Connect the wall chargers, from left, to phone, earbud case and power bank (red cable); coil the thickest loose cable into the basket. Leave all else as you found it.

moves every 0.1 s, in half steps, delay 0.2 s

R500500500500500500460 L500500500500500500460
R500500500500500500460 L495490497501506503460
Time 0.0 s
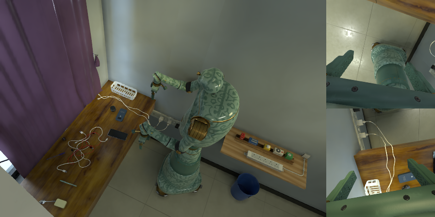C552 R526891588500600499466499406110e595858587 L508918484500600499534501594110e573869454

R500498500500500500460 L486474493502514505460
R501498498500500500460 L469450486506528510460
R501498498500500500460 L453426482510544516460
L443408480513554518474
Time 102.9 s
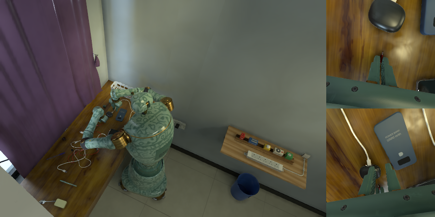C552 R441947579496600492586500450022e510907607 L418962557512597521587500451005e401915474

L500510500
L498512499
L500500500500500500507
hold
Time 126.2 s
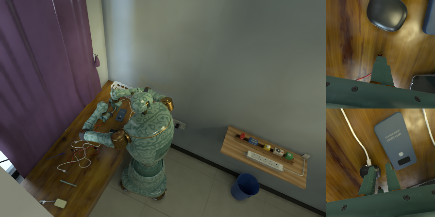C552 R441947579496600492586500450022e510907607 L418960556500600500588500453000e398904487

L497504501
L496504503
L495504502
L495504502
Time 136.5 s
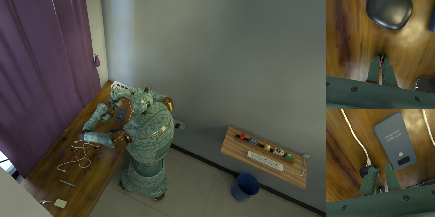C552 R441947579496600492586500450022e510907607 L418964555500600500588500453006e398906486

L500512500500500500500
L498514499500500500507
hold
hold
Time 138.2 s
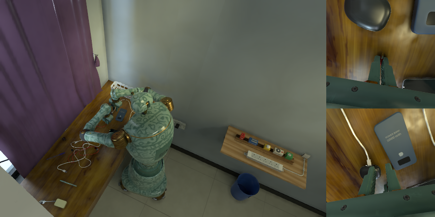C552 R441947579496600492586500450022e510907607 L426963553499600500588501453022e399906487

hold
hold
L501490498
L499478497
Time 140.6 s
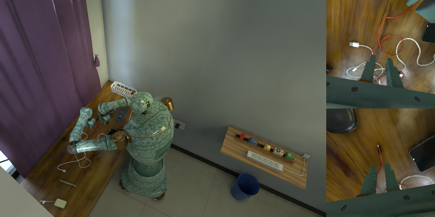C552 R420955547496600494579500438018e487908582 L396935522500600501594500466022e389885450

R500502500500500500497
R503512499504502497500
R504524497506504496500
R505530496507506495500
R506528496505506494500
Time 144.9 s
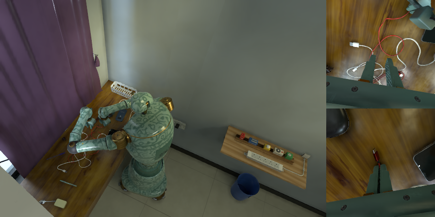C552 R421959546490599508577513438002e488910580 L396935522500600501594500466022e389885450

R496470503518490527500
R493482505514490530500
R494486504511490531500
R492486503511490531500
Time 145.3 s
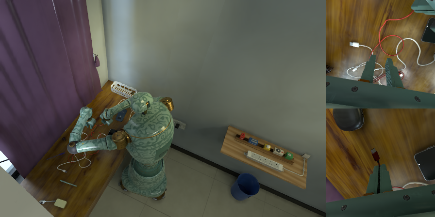C552 R420954547471594518577534446002e490910585 L396935522500600501594500466022e389885450

R491486504513490531500
R493484505513490531500
R494484504511490531500
R494484504511490531500
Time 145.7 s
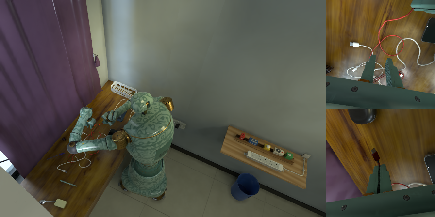C552 R419951548448582523569556455002e495912589 L396935522500600501594500466022e389885450

R494484504511490531500
R495484502513490531500
R495482502513490531500
R495482502511488531500
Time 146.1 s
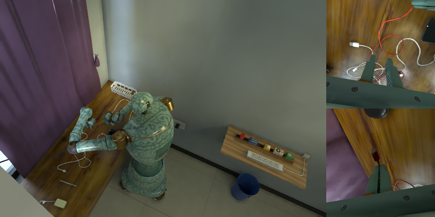C552 R417947548429566525557574466002e499914593 L396935522500600501594500466022e389885450

R495482502511488531500
R496482503513490531500
R496482503513490531500
R497482501511490531500e511494514
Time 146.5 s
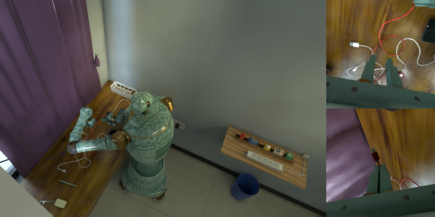C552 R416944549414545524540589477002e503914597 L396935522500600501594500466022e389885450

R497480501510490532500e507494513
R497480501510490532500
R497482501513490531500
R497482501513490531500
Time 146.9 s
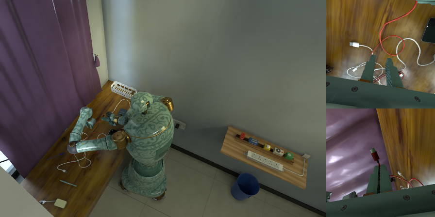C552 R415940549405522520520597487002e505913599 L396935522500600501594500466022e389885450

R500480500513490531500
R500480500511490531500
R500482500511488531500e499496502
R502484501512490529500e497494501
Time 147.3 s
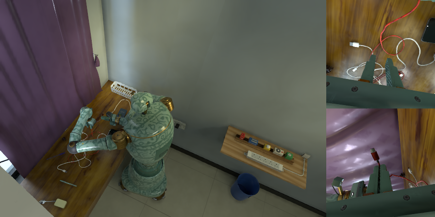C552 R414936550401497514497600497002e506914600 L396935522500600501594500466022e389885450

R503488499509494518500
hold
hold
R500500500
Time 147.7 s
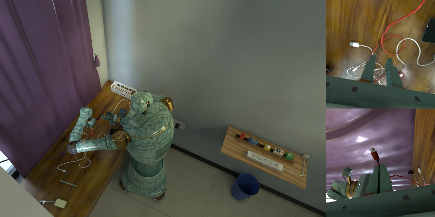C552 R414933550402483508483599502002e506913600 L396935522500600501594500466022e389885450

L500496500500498500500
L498486504500490500500
R501498498500498500500 L495470506500480500500
R500494491501486498500 L490448511500464500500
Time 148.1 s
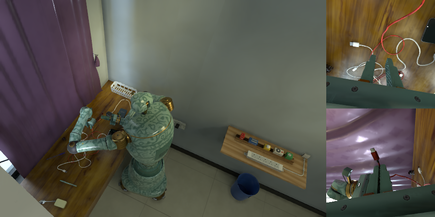C552 R414934550402483508483599502002e506913600 L396933522500600501596500471022e389884450

R501492485500472496500 L491430518500448500500
R503492481501466494500 L502432526500440500500
R503492481503464495500 L519442532500438500503
R503492481503464495500e488440523 L538460540498436499500
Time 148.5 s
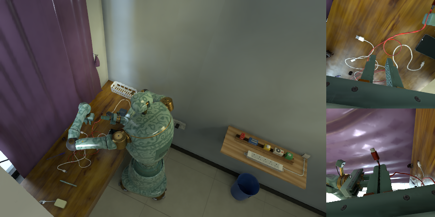C552 R414932546402486489486599500002e505906604 L395920527500600501600500510024e387876454

R504490479503464495500 L558476545498436499500
R504490479504464493500 L564484546500438500500
R505492482504464493500 L560486545501442498500
R505492482501464494500 L546490533501456498500
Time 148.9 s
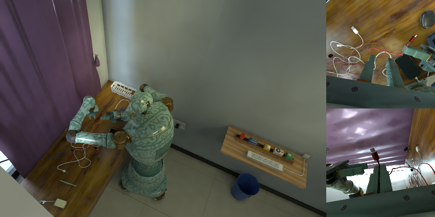C552 R415930543407489466489599498002e503895608 L405915535499600500587500549025e387867466

R505492482501466494500 L530494520501472498500
R506490480503466495500e494468504 L515496510502486501500
R506490480503464495500e489470499
R506492485503464495500 L503500499
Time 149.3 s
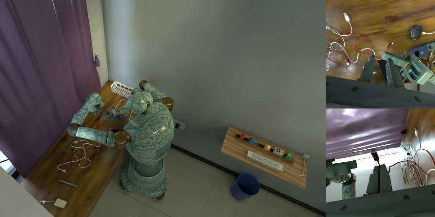C552 R416929539418493443494600497002e502886610 L412914541500600500573500569025e388863472

R506492485503468495500
R505494489502480496500e490482493
hold
hold
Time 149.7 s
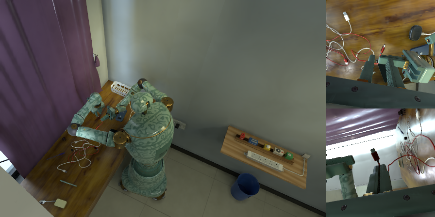C552 R417927535433497426498600498002e498880608 L412914541500600501573500568025e388863472

hold
hold
hold
R526492511491500509500 L520482506514504498500
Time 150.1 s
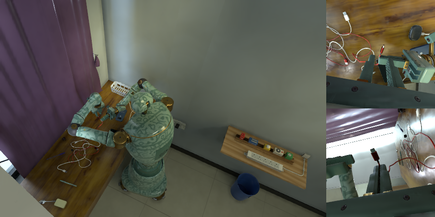C552 R417927536433497426498600498002e498881608 L412914541500600501573500568025e388863472

R550484521482500518500 L537464512526508498500
R561478525476500521500 L545458514530508498500
R561478525476498521500 L545458514532508499500
R560480524476498521500 L545460514532508499500e498510483
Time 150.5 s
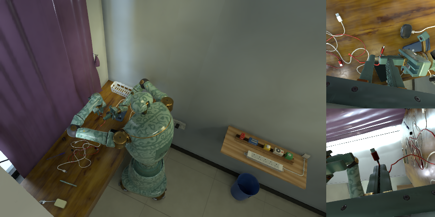C552 R427924540434479428486598485002e506886613 L420907543501598519576487563025e388863469

R555482524478500520500 L543462513531508496500e498514483
R536488517486500513500 L529478508530506490500e497528471
L515496506526506484500
L502514501523504478500
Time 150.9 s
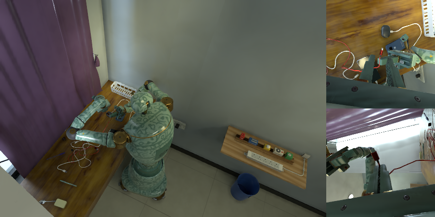C552 R436921545437464431476593473002e514893616 L427901545505592538578472556025e387866464

L496522498521502473500
L496524495519502472500
L496524495518502473500
L493524496518502473500
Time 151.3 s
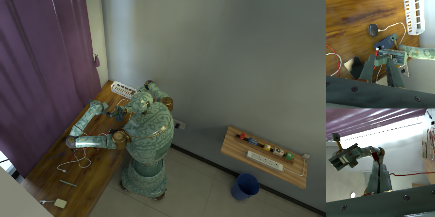C552 R436921545438463431475593473002e514893616 L427905545525581553571447547025e388877452

L493522496521502473500
L493522496521502473500
L493522496521502473500
L493522496518502473500
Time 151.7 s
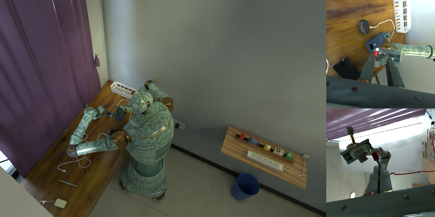C552 R436921544438463431476593473002e514893616 L425910545539568562561430538025e391886441

L491520495517500475500
L495512497512500486500
L499504497505500496500
hold
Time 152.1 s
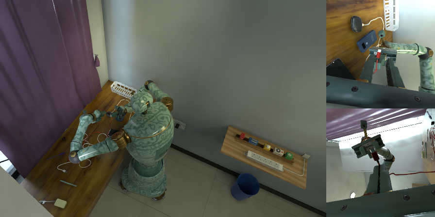C552 R436921544438463431476593473002e514893616 L424914544550552569548417528025e394891434

hold
L507506504502500496500
L514512507505500494500
L518516509505500494500
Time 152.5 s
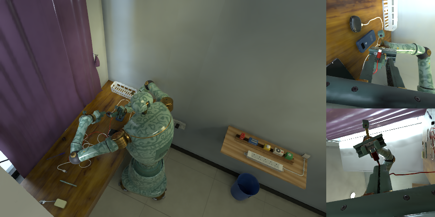C552 R436921544438463431475593473002e514893616 L424914544551551570547416527025e394891434

L516516508504502493500
L516516508504502493500
L514514507505500494500
L509508505
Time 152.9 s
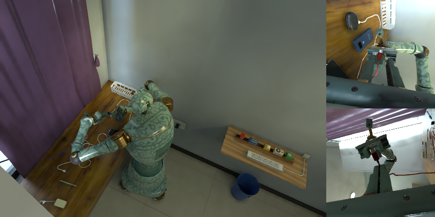C552 R436921544438463431475593473002e514893616 L428918546554546571543413524025e395895435

L504502500
hold
hold
L504502502501500498494
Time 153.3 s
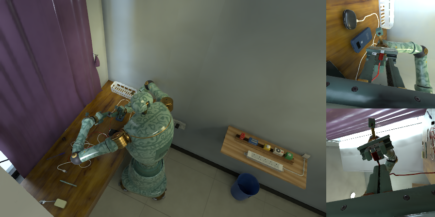C552 R436921545438463431475593473002e514893616 L429919547554544572541412523025e395896435

L509504505502502496500
L511504505
L511504505501502498500
L511504505499502497500
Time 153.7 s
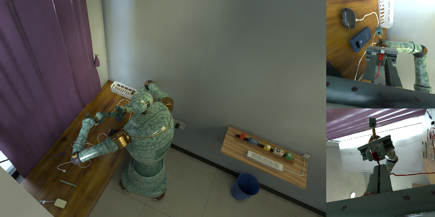C552 R436921545438463431475593473002e514893616 L430920548556542572540411522019e396898436

L511504505499502497500
L507502504501502498500
hold
hold
